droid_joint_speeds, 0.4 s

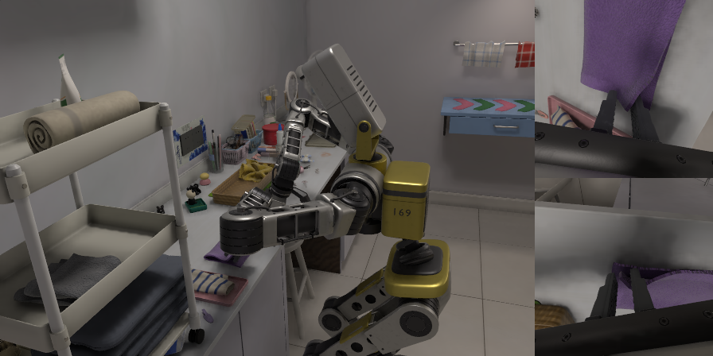R joints 112 18 -110 126 78 -75 -87, 360 -33 791, 37 -2 -93, -26 96 -13, 19. L joints 109 58 -114 139 63 -72 -8, 388 187 793, 46 -3 -89, -88 6 -46, 21. Torso joints 236. Base. Camera -159 1219 1492, 35 -86 -37, -93 -36 -6

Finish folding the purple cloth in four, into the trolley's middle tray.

[0.03, 0.07, 0.04, 0.02, 0.11, -0.01, -0.06, 0.66, 0.06, -0.01, 0.05, -0.07, 0.24, -0.02, -0.12, 0.72, 0.000, 0.000, 0.000, 0.000]
